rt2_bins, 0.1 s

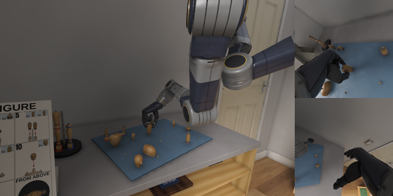R 507 -64 369, 0 0 -100, 100 0 0, 96, tips 15 -12 123, 21 106 124, 4 106 125, -13 107 122, -28 104 102. L 526 238 62, -13 3 -99, -23 -97 0, 12, tips 15 -27 124, 15 -64 125, 7 -43 70, -9 -40 62, -21 -39 56. Base. Camera -250 414 394, 95 -20 -22, -19 -98 4

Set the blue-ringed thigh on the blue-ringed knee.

0 128 128 128 128 128 128 0 128 128 128 128 128 128 128 128 128 128 128 128 128 128 128 128 128 128 128 128 128 255 128 128 128 128 128 128 128 128 127 128 128 127 128 128 128 128 128 128
